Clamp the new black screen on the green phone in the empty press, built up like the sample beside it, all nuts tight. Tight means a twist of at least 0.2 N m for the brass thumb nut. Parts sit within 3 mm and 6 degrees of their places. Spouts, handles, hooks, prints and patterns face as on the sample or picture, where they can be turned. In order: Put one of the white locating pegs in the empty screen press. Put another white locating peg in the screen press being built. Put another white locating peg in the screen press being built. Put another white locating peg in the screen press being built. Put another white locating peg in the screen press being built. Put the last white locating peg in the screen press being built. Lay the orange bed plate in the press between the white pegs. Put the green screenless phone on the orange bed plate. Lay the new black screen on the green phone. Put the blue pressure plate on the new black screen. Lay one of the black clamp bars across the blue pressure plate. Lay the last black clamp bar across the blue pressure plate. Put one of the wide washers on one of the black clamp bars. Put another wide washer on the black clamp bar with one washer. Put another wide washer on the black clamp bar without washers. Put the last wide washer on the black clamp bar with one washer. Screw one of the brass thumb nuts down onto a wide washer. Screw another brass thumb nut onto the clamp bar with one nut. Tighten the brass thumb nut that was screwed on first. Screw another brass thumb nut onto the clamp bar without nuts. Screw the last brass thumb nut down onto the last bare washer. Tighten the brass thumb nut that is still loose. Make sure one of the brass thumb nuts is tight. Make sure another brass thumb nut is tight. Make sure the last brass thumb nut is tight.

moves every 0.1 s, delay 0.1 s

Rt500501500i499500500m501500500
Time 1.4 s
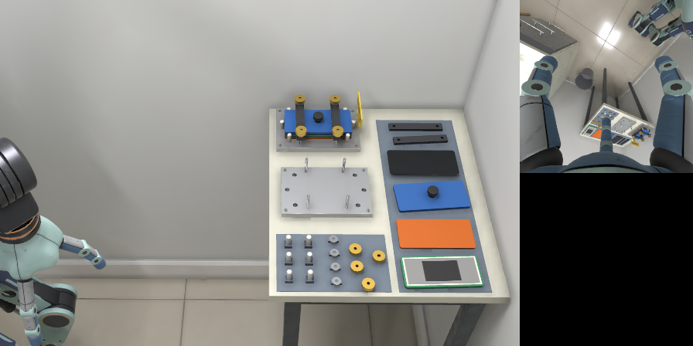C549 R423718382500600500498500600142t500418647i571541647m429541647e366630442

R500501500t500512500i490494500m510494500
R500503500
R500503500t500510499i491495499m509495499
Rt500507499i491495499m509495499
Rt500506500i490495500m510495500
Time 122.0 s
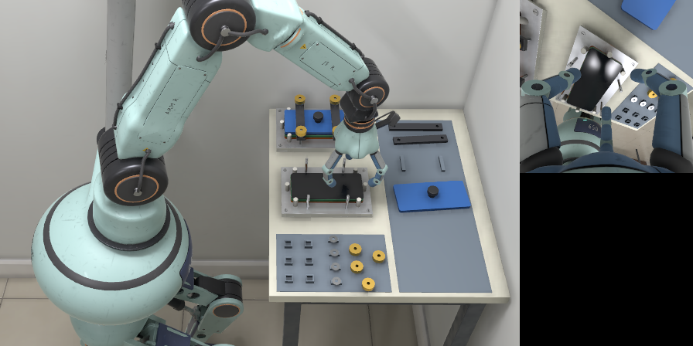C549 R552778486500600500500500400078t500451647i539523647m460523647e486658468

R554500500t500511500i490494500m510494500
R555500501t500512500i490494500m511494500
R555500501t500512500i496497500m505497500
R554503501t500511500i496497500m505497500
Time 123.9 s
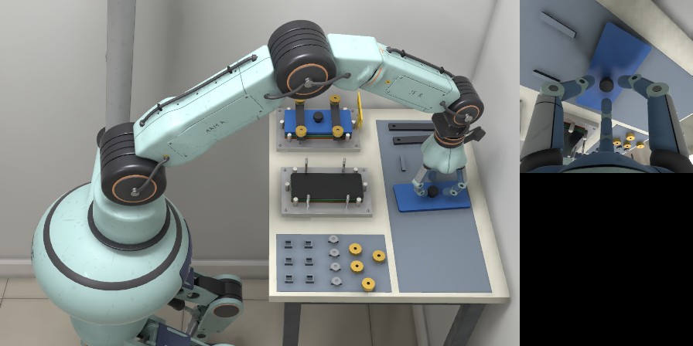C549 R596792487500600500501500400040t500472646i524514646m476514646e519689473

R500506500
hold
hold
hold
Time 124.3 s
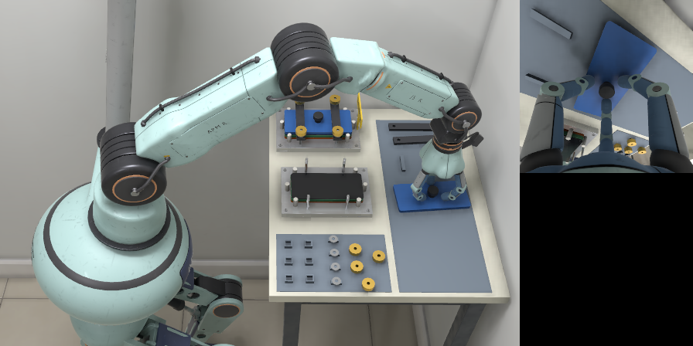C549 R596795487500600500501500400040t500472646i524514646m476514646e520690473

Rt500505500i497498500m504498500
hold
Rt500505500m504497500
Rt500505500i497498500m504497500
Rt500505500i497498500m504497500
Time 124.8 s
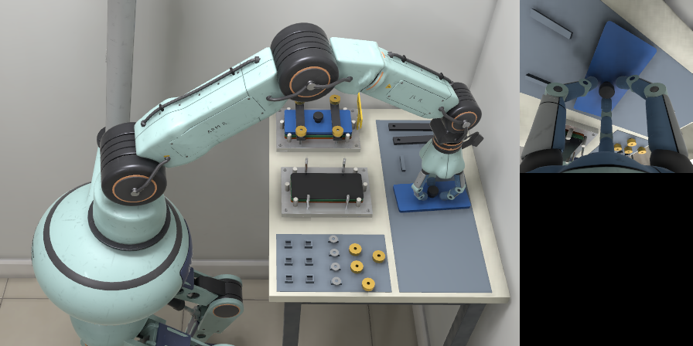C549 R596795487500600500501500400032t500477646i521513646m479512647e520690473

Rt500505500i497498500m504498500
Rt500505500i497498500m504498500
Rt500505500i497498501m504498500
Rt500499500i497498501m500500499
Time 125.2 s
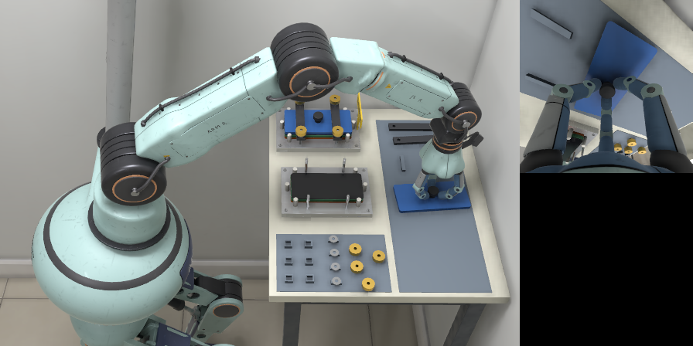C549 R596795487500600500501500400022t500483647i518510646m483510647e520690473

Rt500503499i498498499m504497498
Rt500508496i492495495m510494495
Rt500511495i489494494m513492494
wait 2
R500492500
R499484500
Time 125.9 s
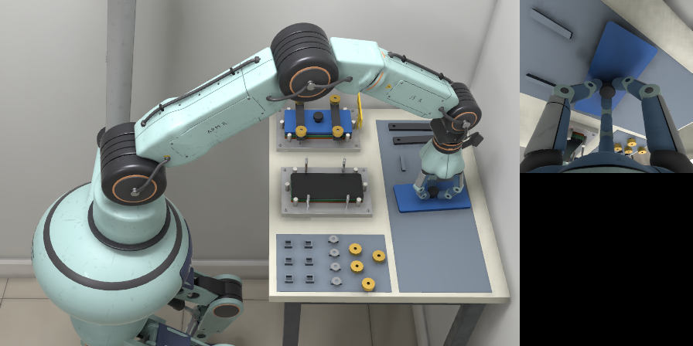C549 R596795487500600500501500400019t500484646i516509646m485509646e520690473

R494475500
R488469501500501500500i489494494
R477470501t500511495i487493493m514491493
R467474502500501500500t500512494i486492492m515490491
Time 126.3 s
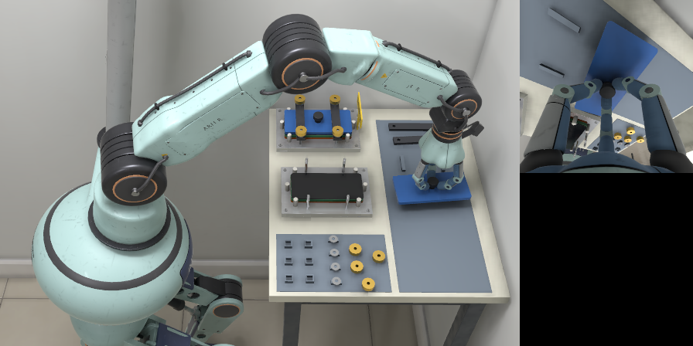C549 R594787487501600500500500400019t500484646i516509646m485509646e516684472

R460481502500502500500t500513494i485492492m516490491
R456489503
R455495503500502501500
R455498503500502501500
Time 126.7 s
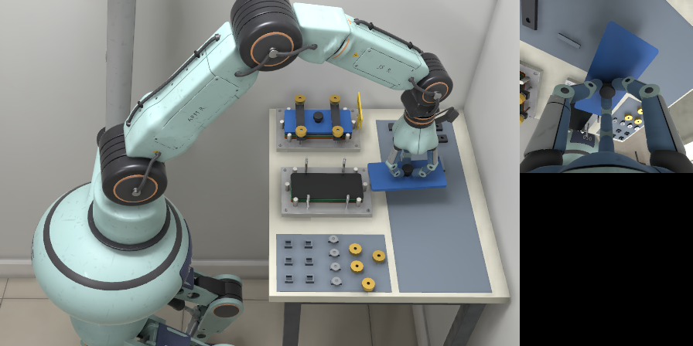C549 R577777488501600500498500400018t500485646i516509646m485509646e502670471

R455500503500502501500
R454501503500503501500
R455503502
R456505502500502500500
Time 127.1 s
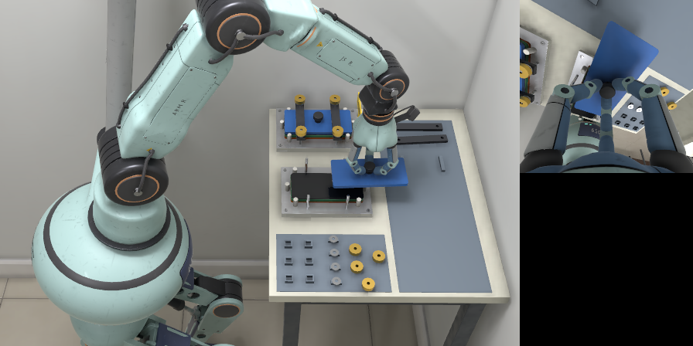C549 R556777489501600500494500400018t500485646i516509646m485509646e489661470

R460509502
R468513502
R481515502
R492514501
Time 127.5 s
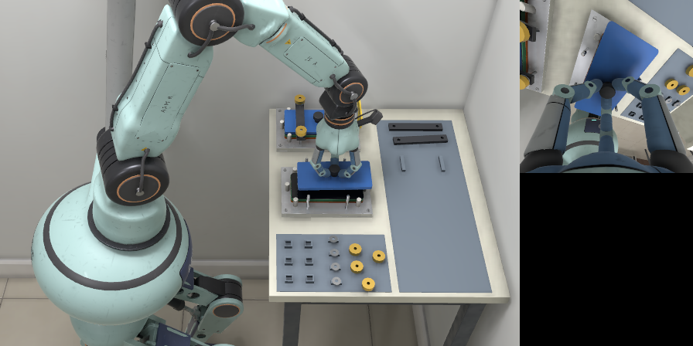C549 R539781490502600500493500400018t500485646i516509646m485509646e481656468

R498508500
hold
hold
R500500500
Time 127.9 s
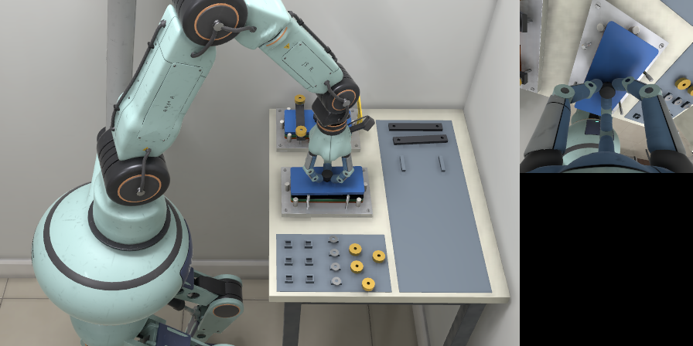C549 R537784490501600500493500400018t500485646i516509646m485509646e482657469

hold
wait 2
R500500500500500501500
R500502500501500503500
R501503499502500504500
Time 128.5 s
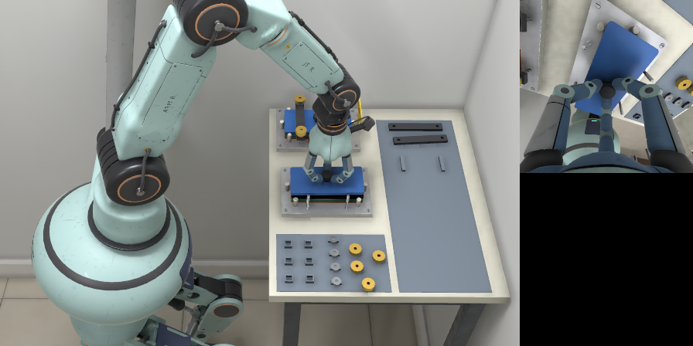C549 R537785490500600500493500400018t500485646i516509646m485509646e482657469

R501504499
R500504500
R499504500
R500504500
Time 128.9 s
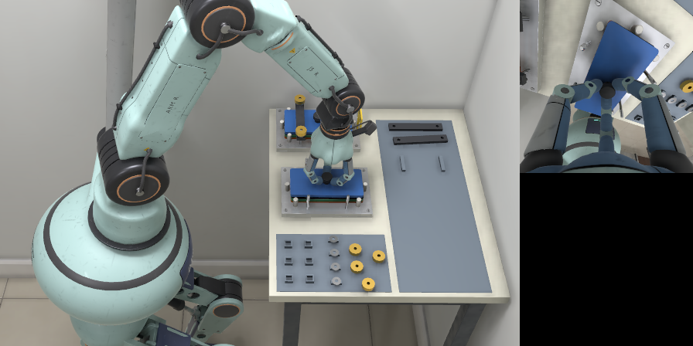C549 R537786490497600502493501400018t500485646i516509646m485509646e485658469

R500504500
R500503500
hold
hold
R500500500
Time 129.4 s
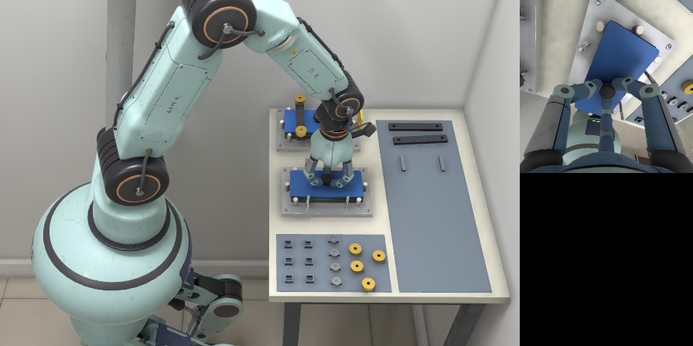C549 R537788490497600501493501400018t500485646i516509646m485509646e486659470

hold
hold
R500500500
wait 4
Rt500509496i490494495m511492494
R500501500t500503499i497498499m503498499
Rt500499500i501501500m499501500
Rt500497500i503502500m497502500
Rt500494500i504503500m496502500
R500501500t500491500i507504501m494503500
Rt500494500i504502501m496502500
Ri501500500m498501500
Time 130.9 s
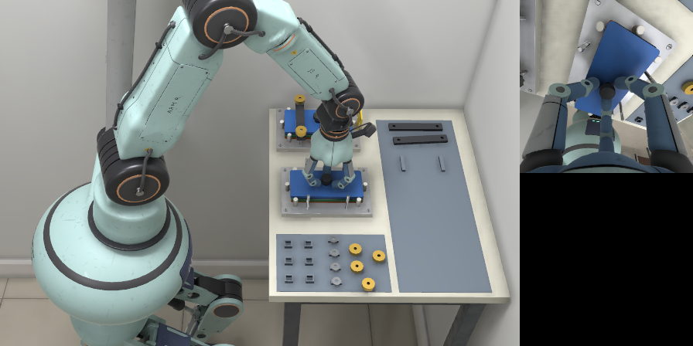C549 R537788490497600501493501400030t500478647i520512646m480512647e486659470

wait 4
Rt500499500i501500500
Rt500490503i508505503m492505503
Rt500475505i525514505m476514505
Rt500457503i536521503m463522502
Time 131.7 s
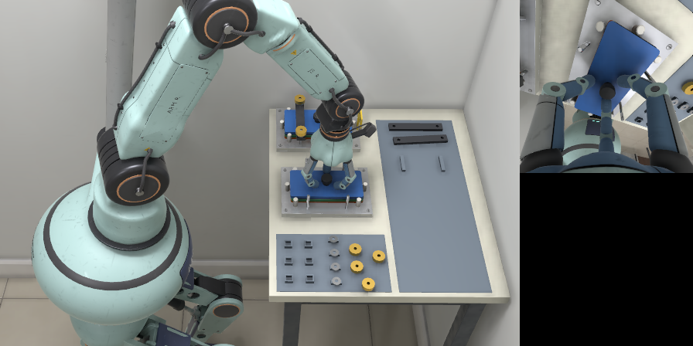C549 R537788490497600501493501400044t500468649i524514647m473515649e486659470

R500501500t500455497i540523499m461523497
Rt500472496i533520497m473516495
R501504500500500501500t500485495i523513495
Ri513508496
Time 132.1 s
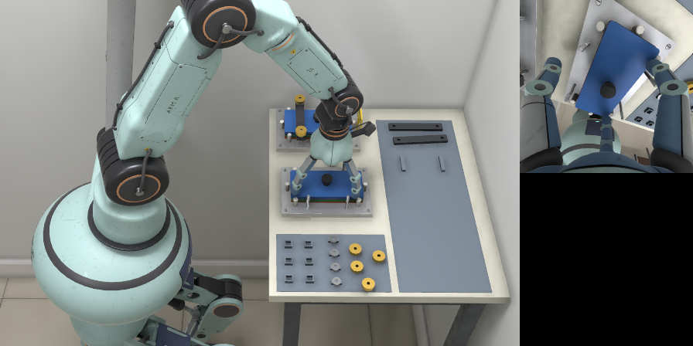C549 R537788490497600501493501400139t500421648i565537649m432540648e485658470

Ri506503498
R500498500t500507500i494497499m505497499
R500493500t500516500i488493500m510494499
R499488500500499500500i490494500
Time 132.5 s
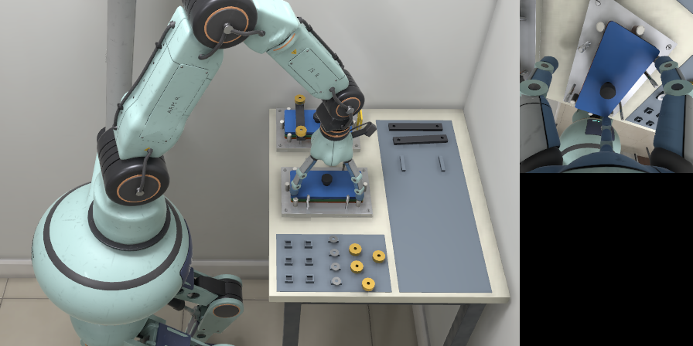C549 R537787490497600501493501400140t500422647i568539647m433539647e486659470

R499484500500497500500t500508500i490494500m509494500
R500483500500492500500t500505500i489494500m510494500
R504487502500481500500i490494500m511494500
R508492505500470500500t500504500i490494500m510494500
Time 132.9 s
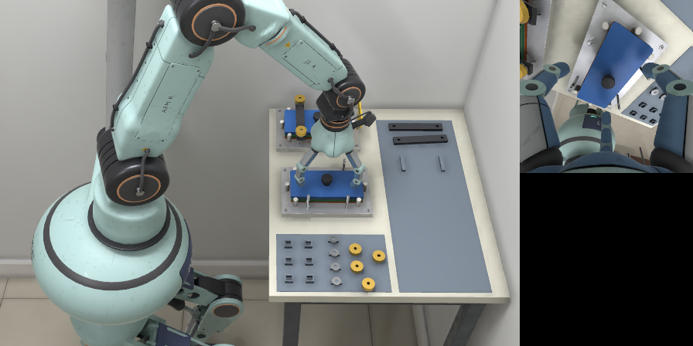C549 R537781490497600501503501400110t500435647i554531647m446531647e481656469

R515496510500461500500t500506500i490494500m510494500
R521497515500456499500t500508500i490494500m510494500
R527498520500454499500t500509500i490494497m510494497
R532498523500454499500t500509500i490494493m510494493
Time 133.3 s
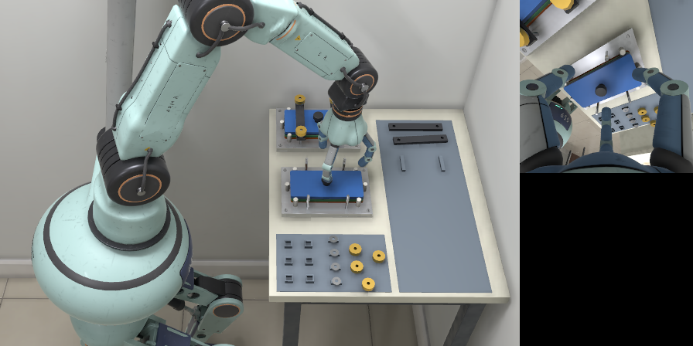C549 R545778496498600499559501419086t500443647i542524646m458524646e484658470

R534499524500454500500t500509500i489494489m511494489
R533500523500455500500t500508500i489494489m511494489
R533500523501454499500t500512493i491495493m509495493
R533500524501454499500t500512490i497498497m503498497
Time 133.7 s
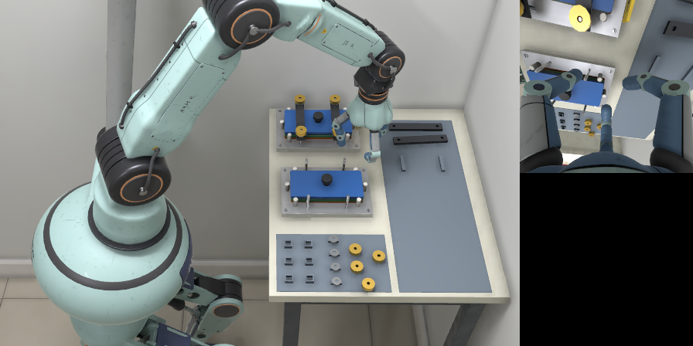C549 R559778506499600498597501475057t500454646i528516634m473516634e494664476

R534500524501454500500t500512488i497498499m503498499
R534500523500454500500t500511492
R533501523501454499500t500505500i497498499m503498499
R533502523501454499500t500500503i493496497m507496497
